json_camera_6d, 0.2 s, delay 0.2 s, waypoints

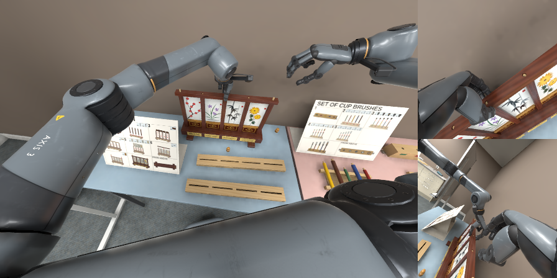R 300 -214 480, -47 38 80, -83 -51 -25, 31, tips 17 23 124, 26 70 124, 6 70 124, -13 40 67. L 80 -201 647, 1 58 82, -15 81 -57, 24, tips 17 -29 123, 26 -70 125, 6 -70 124, -14 -43 56. Base. Head -12 55. Camera 723, 0 -57 -82
{"right": {"position": [0.300, -0.214, 0.480], "rotation": [-0.308, 0.775, -0.552, -0.827, -0.505, -0.247], "gripper": 0.031, "thumb": [0.017, 0.023, 0.124], "index": [0.026, 0.070, 0.124], "middle": [0.006, 0.070, 0.124], "ring": [-0.013, 0.040, 0.067]}, "left": {"position": [0.080, -0.201, 0.647], "rotation": [0.989, 0.116, -0.094, -0.149, 0.810, -0.567], "gripper": 0.024, "thumb": [0.017, -0.029, 0.123], "index": [0.026, -0.070, 0.125], "middle": [0.006, -0.070, 0.124], "ring": [-0.014, -0.043, 0.056]}, "base": [0.000, 0.000, 0.000], "head": [-0.208, 0.960]}

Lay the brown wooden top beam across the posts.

{"right": {"position": [0.299, -0.214, 0.479], "rotation": [-0.308, 0.773, -0.555, -0.827, -0.506, -0.246], "gripper": 0.031, "thumb": [0.017, 0.023, 0.124], "index": [0.026, 0.071, 0.124], "middle": [0.006, 0.070, 0.124], "ring": [-0.013, 0.040, 0.067]}, "left": {"position": [0.080, -0.201, 0.647], "rotation": [0.989, 0.123, -0.085, -0.150, 0.813, -0.563], "gripper": 0.011, "thumb": [0.017, -0.030, 0.123], "index": [0.026, -0.070, 0.125], "middle": [0.006, -0.070, 0.124], "ring": [-0.013, -0.043, 0.056]}, "base": [0.000, 0.000, 0.000], "head": [-0.209, 0.960]}
